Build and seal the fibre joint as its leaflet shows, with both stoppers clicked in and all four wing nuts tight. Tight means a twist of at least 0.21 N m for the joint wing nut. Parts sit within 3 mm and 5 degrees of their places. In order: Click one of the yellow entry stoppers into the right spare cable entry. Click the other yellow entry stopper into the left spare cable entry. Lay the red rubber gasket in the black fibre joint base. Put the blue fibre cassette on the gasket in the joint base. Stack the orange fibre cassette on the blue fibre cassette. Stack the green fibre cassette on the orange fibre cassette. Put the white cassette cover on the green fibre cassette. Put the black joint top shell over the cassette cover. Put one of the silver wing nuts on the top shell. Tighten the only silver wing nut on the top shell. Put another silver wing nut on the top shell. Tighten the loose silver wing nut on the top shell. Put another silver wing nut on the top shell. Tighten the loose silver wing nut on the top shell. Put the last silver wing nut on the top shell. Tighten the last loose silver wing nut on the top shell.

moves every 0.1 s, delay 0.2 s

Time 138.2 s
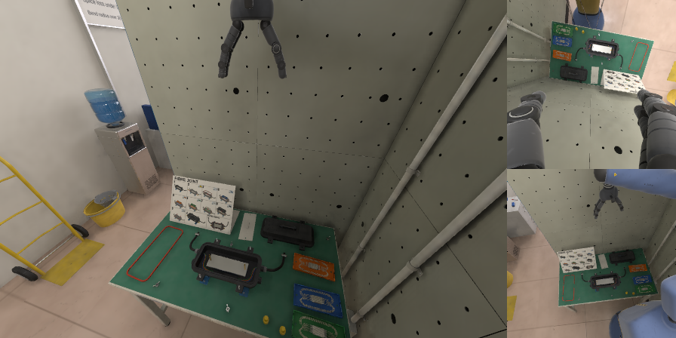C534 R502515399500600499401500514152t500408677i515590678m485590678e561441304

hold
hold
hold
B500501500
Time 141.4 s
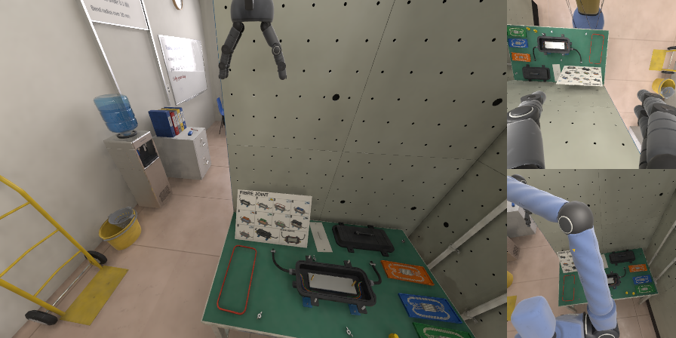C534 R502514399500600499401500514152t500408677i515590678m485590678e562441304

hold
hold
hold
hold
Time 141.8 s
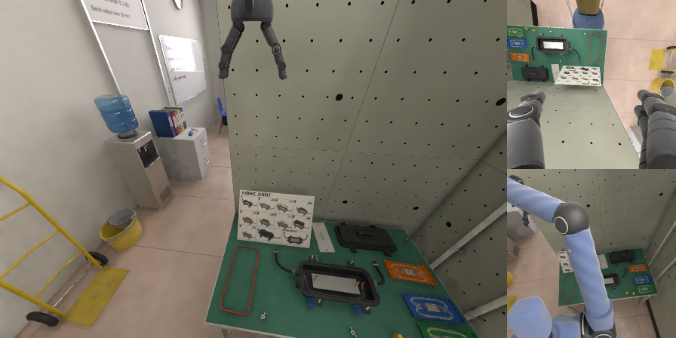C534 R502514398500600499401500514152t500408677i515590678m485590678e561441304

hold
hold
hold
R499499498
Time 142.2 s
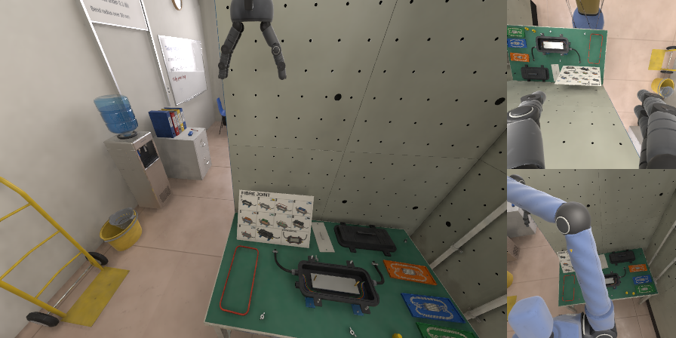C534 R501514399500600499401500514152t500408677i515590678m485590678e560441304

hold
hold
hold
R498500499
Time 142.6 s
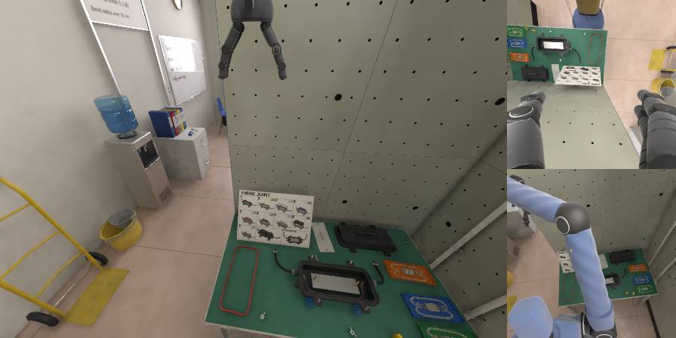C534 R502514399500600499401500514152t500408677i515590678m485590678e561441304

R500501499
R502503500500499500500
R505504500499498500500
R507506501499498500500
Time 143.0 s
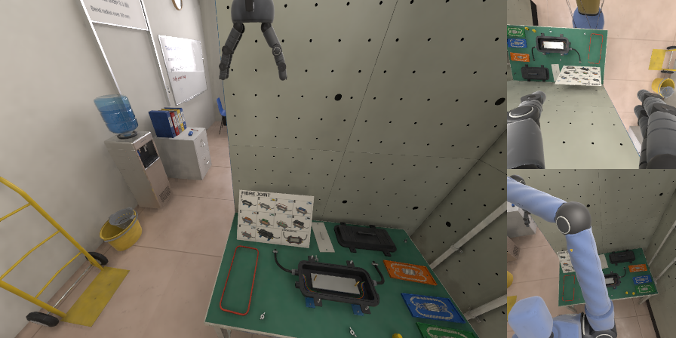C534 R503516399500600499401500513152t500408677i515590678m485590678e562441304

R508508502499498500500
R510511503499497501500e514509512
R511513503499497501500e518511514
R514515504499497500500e518512514
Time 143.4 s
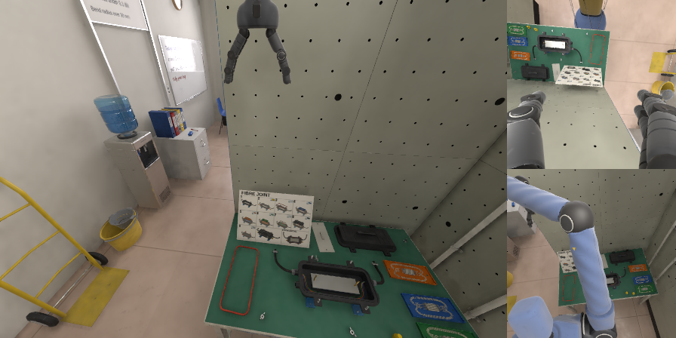C534 R507519400499600498400499510152t500408677i515590678m485590678e566443307

R516516503499496500500
R517518503499495501500
R518519503499495501500e523514514
R519521504499495501500e523517516
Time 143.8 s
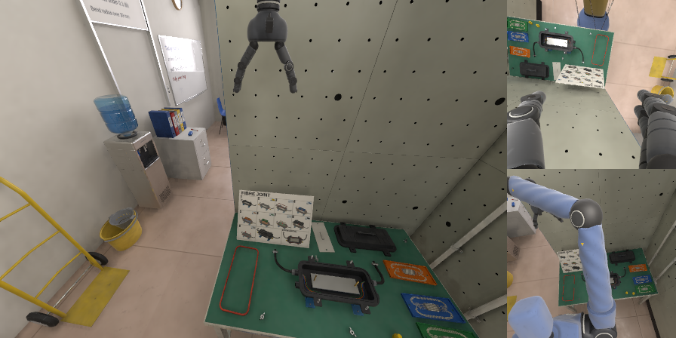C534 R514527402498600496400498504152t500408677i515590678m485590678e575447311

R521525504498495501500e525518516
R523526504498494501500e527519515
R524528503499494501500e530520515
R525530502499494501500e532523514
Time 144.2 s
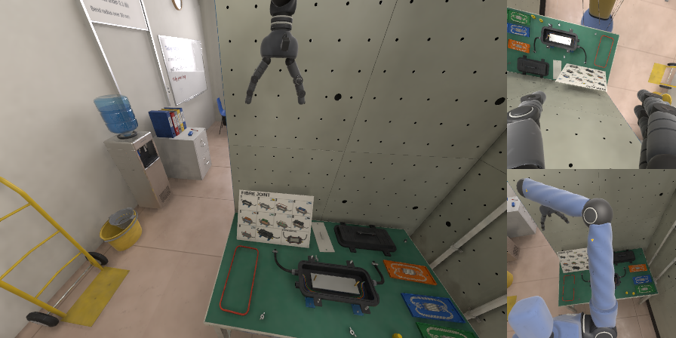C534 R523537405497600493400496496152t500408677i515590678m485590678e586454316

R526531501499493502500e533524514
R527533501499493502500e533526514
R527535500499493502500e534528513
R528536499499493502500e535530512
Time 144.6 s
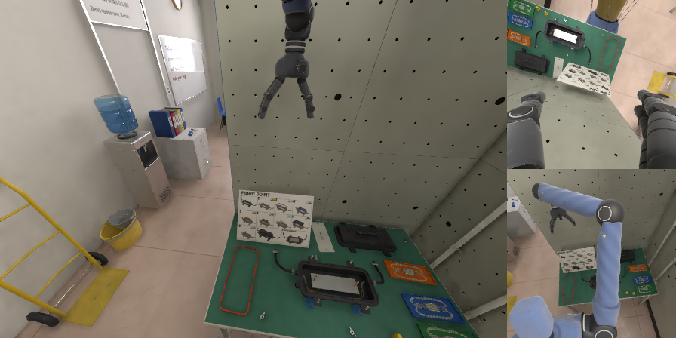C534 R535551406495599491401494486152t500408677i515590678m485590678e601463321

R529538498499493502500e537532510
R529539496499493502500e538534509
R529540494500492502500e538535507
R529541493500492502500e539536504
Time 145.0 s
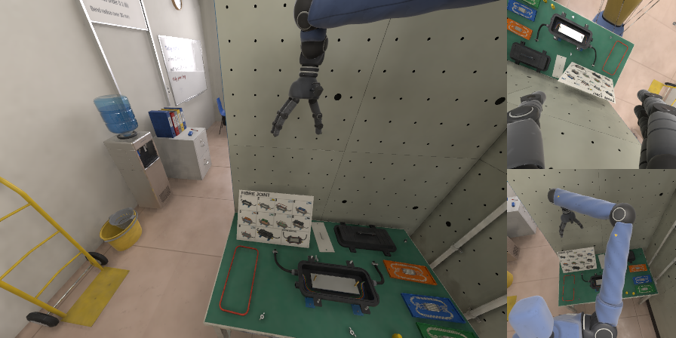C535 R549570405492599489404490474152t500408677i515590678m485590678e617476325

R529542492500493502500e537537503
R529543490500493502500e538539501
R530543489500492502500e539541498
R530543487501492503500e539541495
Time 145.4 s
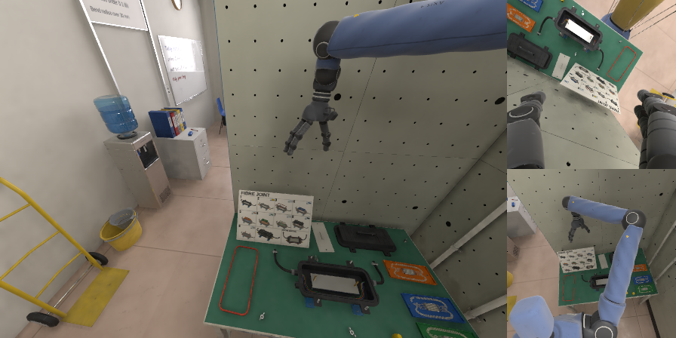C535 R562589402490599488408487463152t500408677i515590678m485590678e633491325

R529543485501493503500e538540492
R529543483501493502500e536540490
R528542482501493502500e535541488
R527542480502494502500e534541486
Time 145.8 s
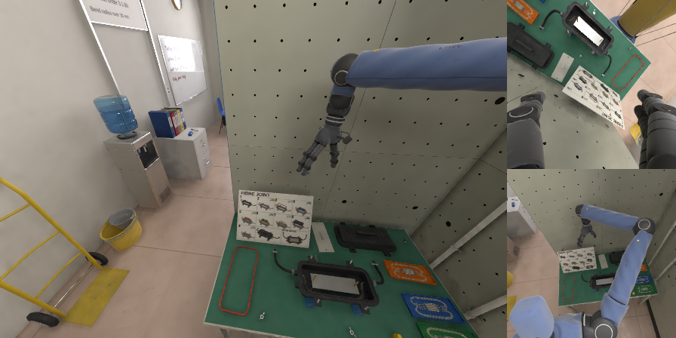C534 R573605397488599488413484454152t500408677i515590678m485590678e649507322

R527541478502494501500e534539482
R527540477502494501500e532541481
R526538476502494501500e530539479
R527538475502494501500e529537476
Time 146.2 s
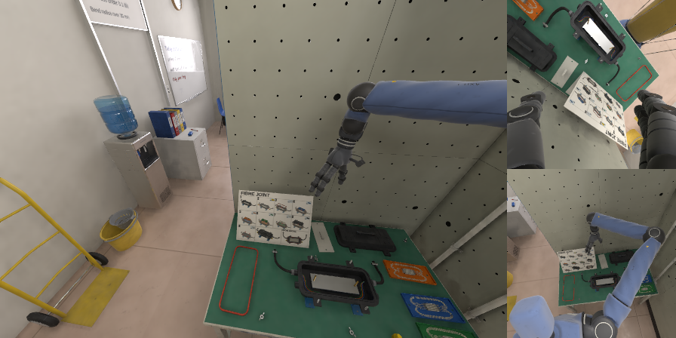C534 R586623389487599490418483446152t500408677i515590678m485590678e663524315

R525536474502494501500e527534474
R524534472502494500500e526532472
R524532471502495500500e524532471
R524531471502495500500e524532469
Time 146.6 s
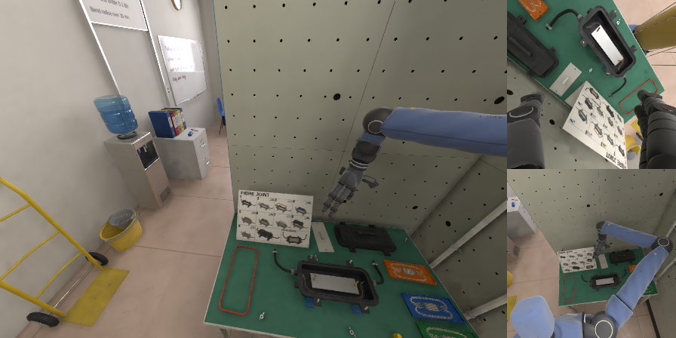C534 R597639378486599492423484438152t500408677i515590678m485590678e675537304

R523529471502495499500e522529469
R522528470502495499500e518525469
R520526470502496499500e518523467
R520523470502496499500e517522466
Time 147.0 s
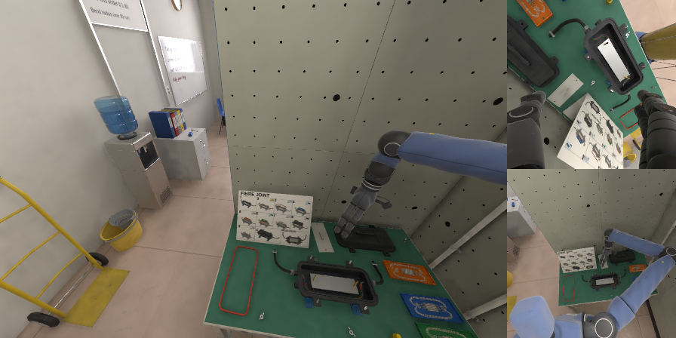C534 R608653367488599494428487432152t500408677i515590678m485590678e684549291

R519520470502496498500e516519467
R518520470502496498500e514518467
R517517472501497498500
R516516472501497498500
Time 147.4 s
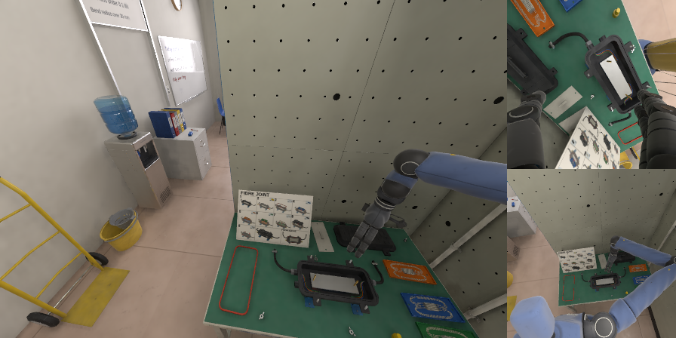C534 R616662354490599496432490427152t500408677i515590678m485590678e691557277

R515514473501496498500e509512470
R514512474501497498500e509514468
R513511475501497498500
R512510476501497498500
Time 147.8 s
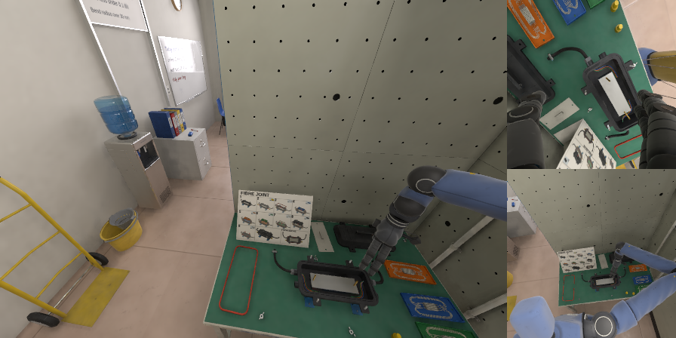C534 R624670343493600497435493424152t500408677i515590678m485590678e695563265

R512508478501498498500
R510506480501498498500
R509505481501498498500
R508505483501498498500e503506480
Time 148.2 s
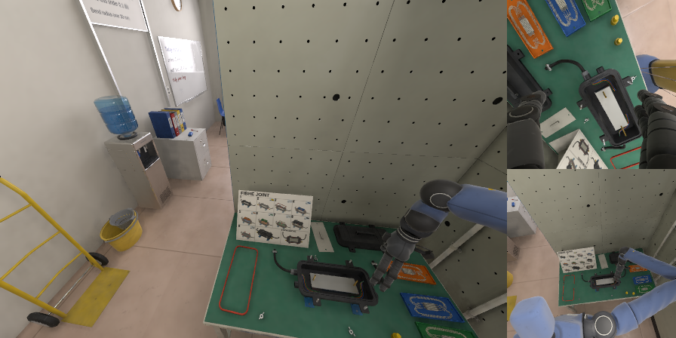C534 R629674334496600499438496422152t500408677i515590678m485590678e697564255

R507504484500498498500
R505503487500498498500
R504502489
R503501490500499499500
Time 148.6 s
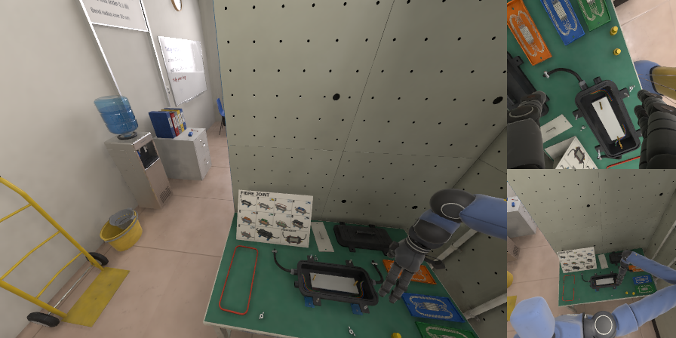C534 R633676328499600500441499420152t500408677i515590678m485590678e698565249

R502500492
R501500494
R501499497
hold
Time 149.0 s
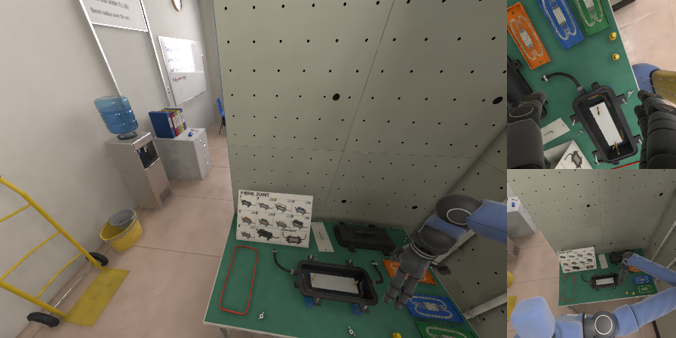C534 R635677325499600500441499419152t500408677i515590678m485590678e699565246

R499498499
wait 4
R498498499
R497497499
hold
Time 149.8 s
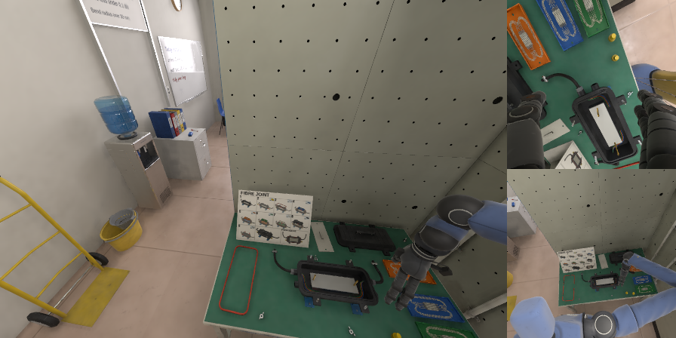C534 R635677325499600499441499419152t500408677i515590678m485590678e699565245

hold
hold
R504507490501497500500t500507500i500494500m500494500
R510516480501494500500t500512500i500488500m500488500
R517526468502491501500t500511500i500489500m500489500
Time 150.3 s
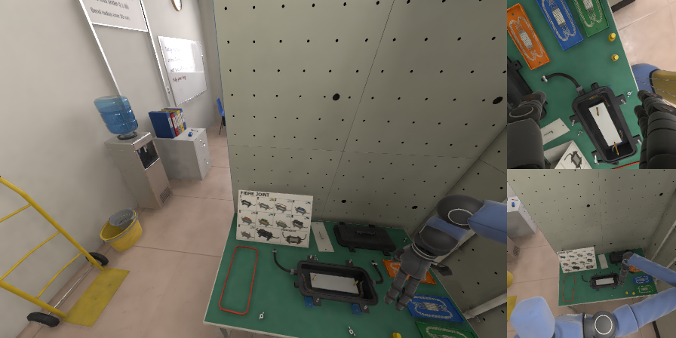C534 R635677325499600500442499419152t500408677i515590678m485590678e699565243

R521533461503489502500t500509499i500490499m500490499
R524537455503487502500t500507499i500489499m500489499
R525538455503486502500t500506500i500489500m500489500
R524537457503486502500t500506500i500488500m500488500
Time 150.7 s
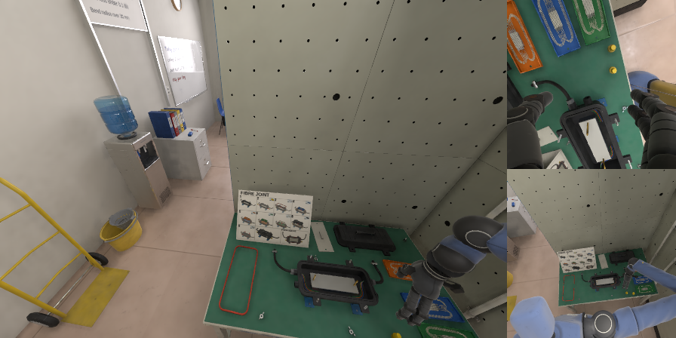C534 R644691309497600502456501410126t500424677i515572678m485572678e700565225

R522534460503488502500t500507500i500488500m500488500
R517526468503491501500t500508500i500488500m500488500
R512518476502494501500t500508500i500488500m500488500
R505509487t500509500i500488500m500488500
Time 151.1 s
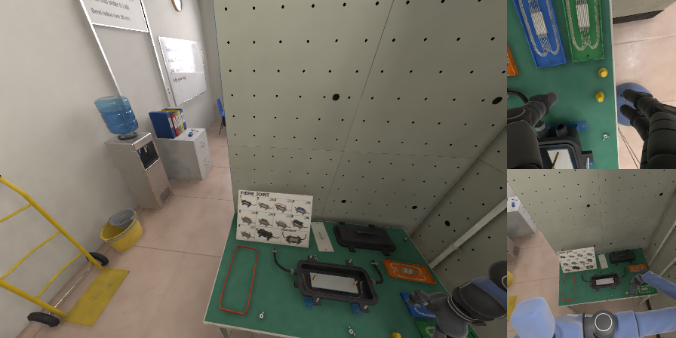C534 R653705295495600504471502404106t500431677i515560678m485560678e699561209

R501502496501499500500t500509500i500488500m500488500
Rt500509500i500488500m500488500
Rt500509500i500488500m500488500
Rt500510500i500488500m500488500
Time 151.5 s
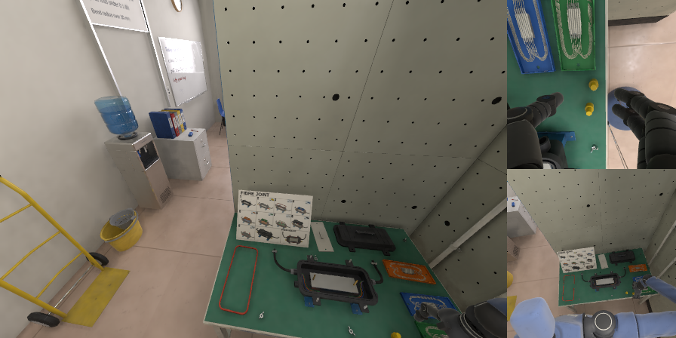C534 R655709291494600506476504403081t500442677i515545678m485545678e698560207

Rt500512500i500488500m500488500
Rt500512500i500489500m500489500
Rt500512500i500495500m500495500
Rt500512500i500497500m500497500
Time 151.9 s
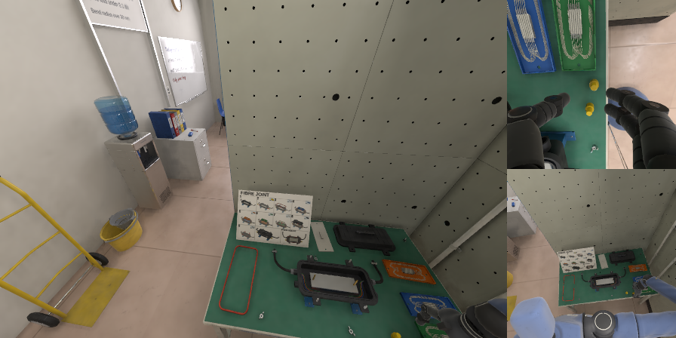C534 R655709291494600506476504403053t500455677i515531678m485531678e699560206

Rt500512500
Rt500506498i500493498m500493498
Rt500513495i500487496m500487496
R499499498500500501500t500503500i500499500m500499500
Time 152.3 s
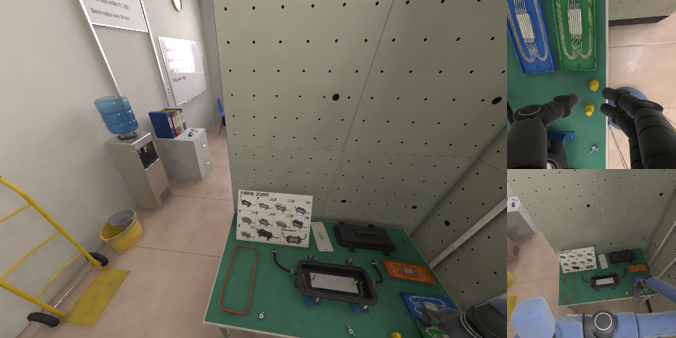C534 R655709291494600506476504403034t500470677i515526678m485526678e699560206

R502503496503500505500t500498502i500505502m500505502
R507508493507500509500t500496502
R511513490512500515500t500499501
R513517489516501520500e493491470
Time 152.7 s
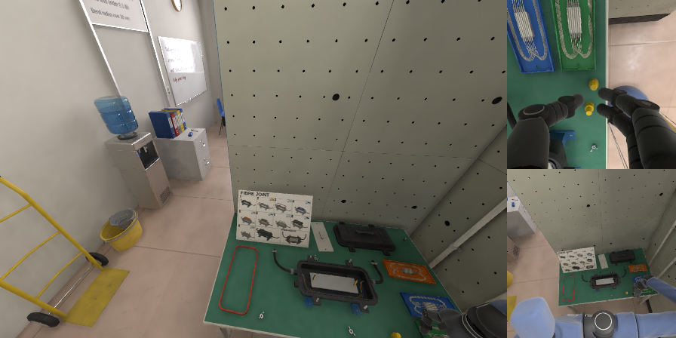C534 R656710290489599508475505403027t500473676i515523678m485523678e698559202

R511520491515501519500e497497482
R506521496513500515500
R499519501508500509500
R495514503504500503500
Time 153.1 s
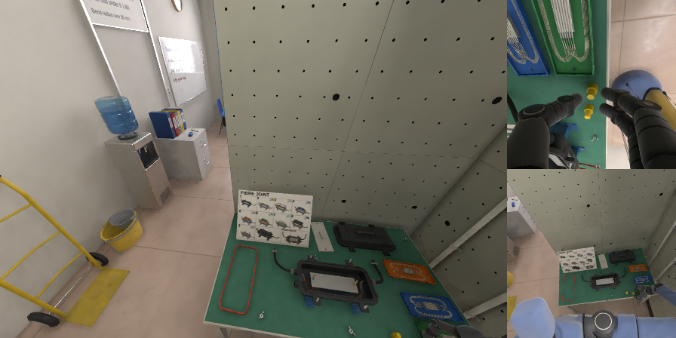C534 R660718288465590526472516405029t500473677i515525678m485525678e696557196

R495507502
hold
hold
hold
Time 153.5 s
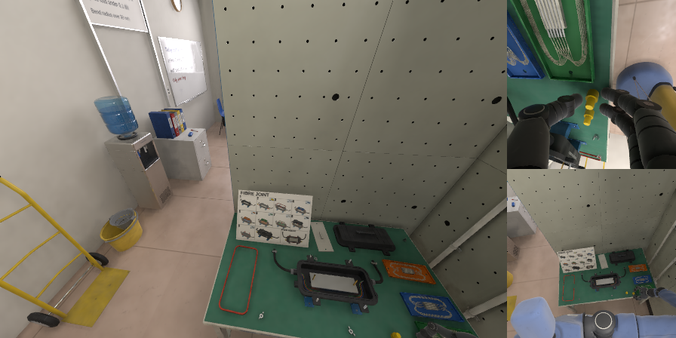C534 R659723288460587530471519406029t500473677i515525678m485525678e697559198

Rt500509500m500491500
Rt500511500m500489500
hold
hold
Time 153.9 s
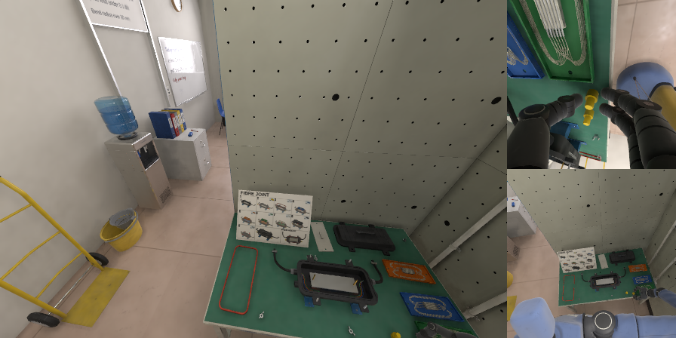C534 R659723289460587530471520406023t500478677i515525678m485521678e697559199

hold
Rt500502500m500497499
Rt500503500m500496499
Rt500503499m500494498
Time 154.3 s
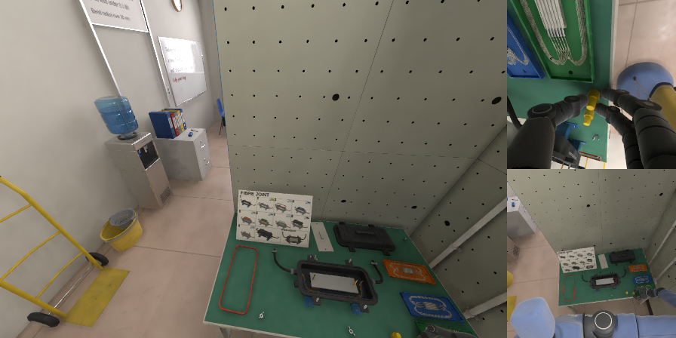C534 R659723289460587530471520406015t500483677i515525678m485516679e697559199

Rt500503499
Rt500503498m500493497
hold
hold
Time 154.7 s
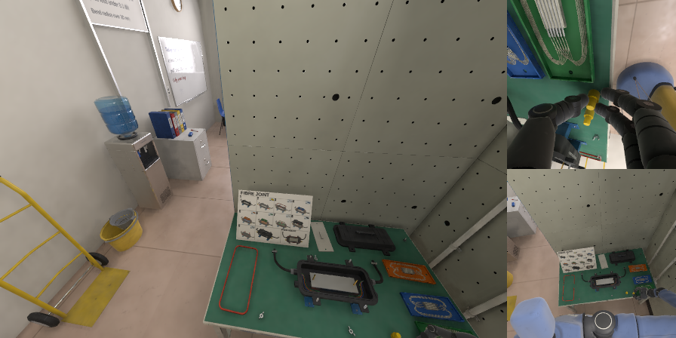C534 R659723289460587530471520406014t500484677i515525678m485515678e697559199

R498498501496500495500
R496496502492500490500
R494494504487500484500t500501500m500500501
R492494504484500480500
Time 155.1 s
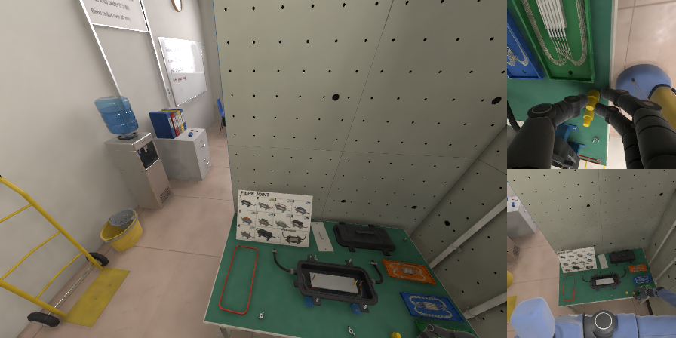C534 R658723289466591526472517405014t500484676i515525678m485514678e697559200

R492494505482500477500
R492496506481500476500t500502500m500498498
R492497506482500477500m500496497
R493498506484500479500t500503500m500495496
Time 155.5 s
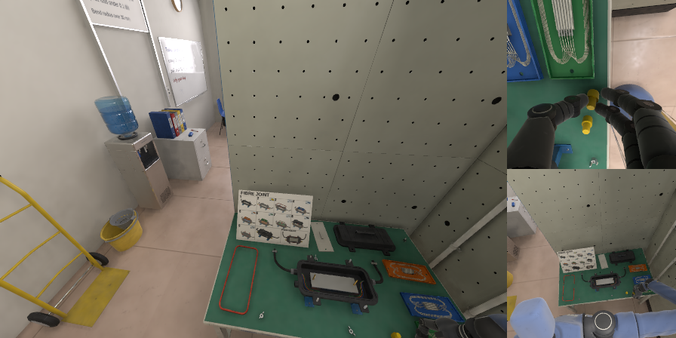C534 R656722290500600500475500403014t500484677i515525678m485516679e699565215

R493499505485500481500
R493500504485499482500
R494500504486499482500
R493501504487500484500e481524579
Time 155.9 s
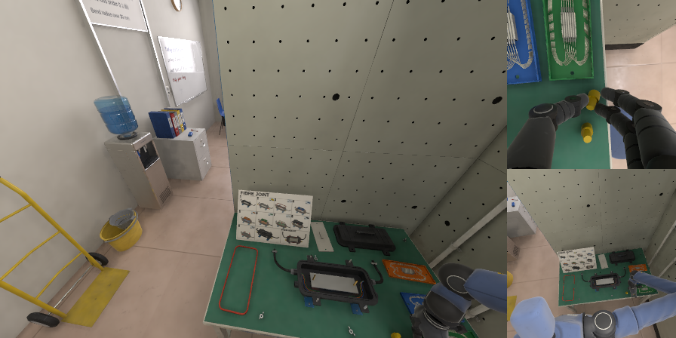C534 R655722291522596483474489404014t500484678i515525678m485516677e698577245

R493501503490500487500e480510574
R497499503493500490500e481493566
R499499501494500491500e481491558
R500499501494500492500e480492553
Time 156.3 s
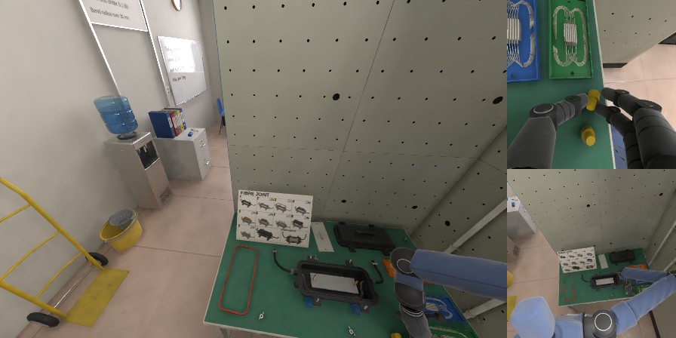C534 R653723291538588470471481406014t500484678i515525678m485516677e690581273

R498500501494500492500e479497549
R498499502495500493500e476498547
R497500501494500492500e471498552
R497500502492500490500e462501560
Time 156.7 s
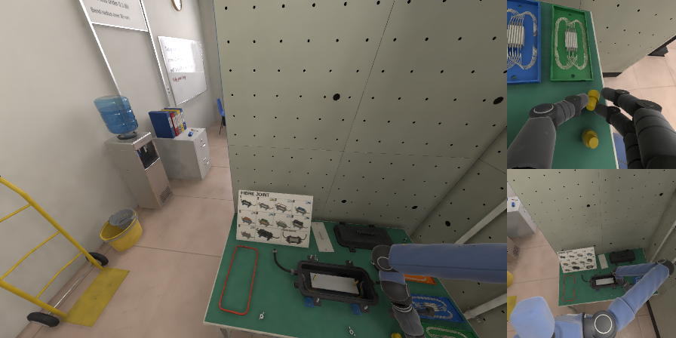C534 R653723292547581464469477408014t500484678i515525678m485515677e682579294

R497500502493500491500e467504548
hold
hold
hold
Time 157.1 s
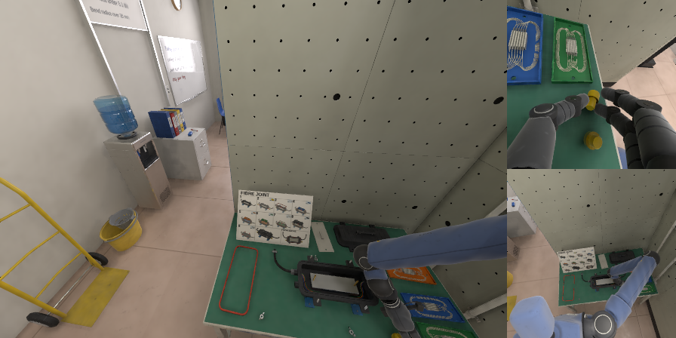C535 R653724292555572458467472410013t500484678i515525678m485515677e670579311

Rt500499499m500499502
Rt500500499m500500501
Rt500500501m500500499
Rt500499501i500502500m500501499
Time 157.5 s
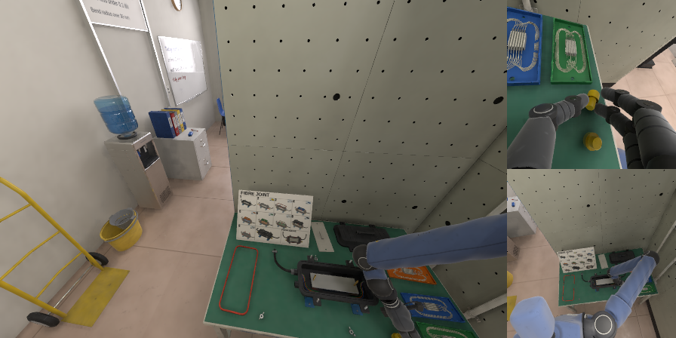C534 R653724292555572458467472410014t500484677i515525678m485516678e670579312

Rt500498500i500504500m500503499
Rt500496499i500505500m500504500
Rt500487499i500508500m500510500
Rm500509501
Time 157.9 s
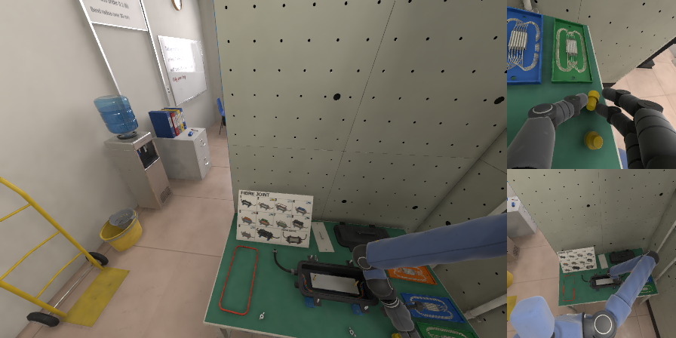C534 R653724292555572458467472410019t500481677i515529678m485518677e670579312

Ri500502500m500507501
Ri500497500m500504501
Ri500495500
hold
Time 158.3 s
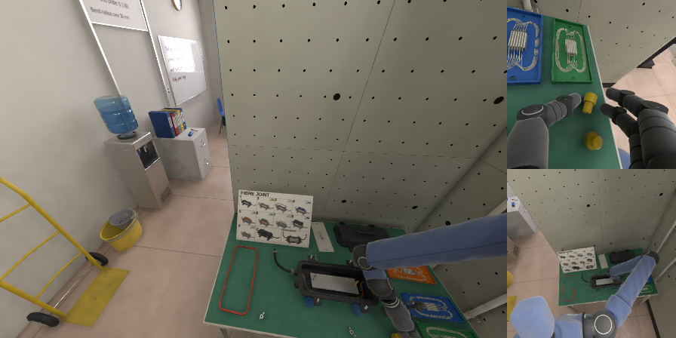C534 R653724292555572458467472410038t500470677i515533678m485527678e670579312

hold
hold
R501498498504501505500
R503497496508501510500e530479461
R505497494510501512500e535472452
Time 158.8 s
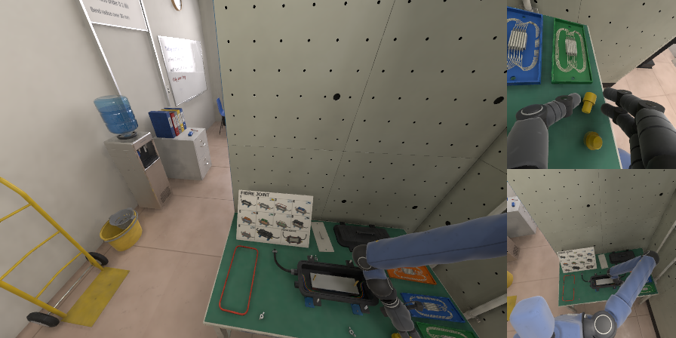C534 R653724292554573458467473410037t500469677i515529678m485528678e672578309

R504497495511501513500t500501500e536474443
R503497496512501513500
R503497496512501513500
R504497496511500514500
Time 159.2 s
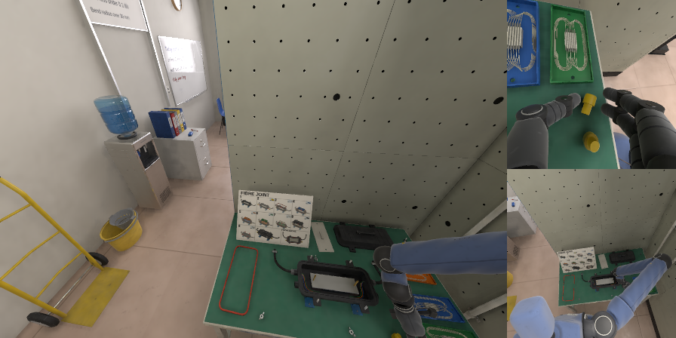C534 R655723291538588470470482407036t500470677i515529678m485528678e686567287

R504497496511500514500
R504498495511501514500
R503499495512501514500
R503499496512501514500
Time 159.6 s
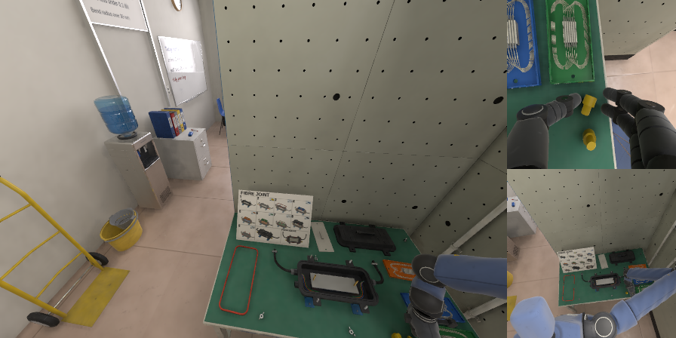C534 R656723291522596483472489405036t500470677i515529678m485528678e697564254

R503500496511501513500
R503504497508501510500
R501507499505500506500
hold
